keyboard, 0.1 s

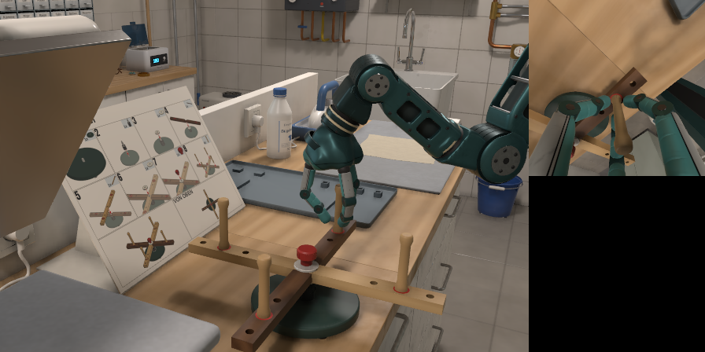R 131 378 870, 12 99 -5, 97 -12 -21, 24, tips 0 -20 152, 18 10 152, -18 10 152. Base. Camera 481, 0 33 94, 100 -1 0

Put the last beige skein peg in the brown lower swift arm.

> r13 q2 z25 thumb 0 -1 0
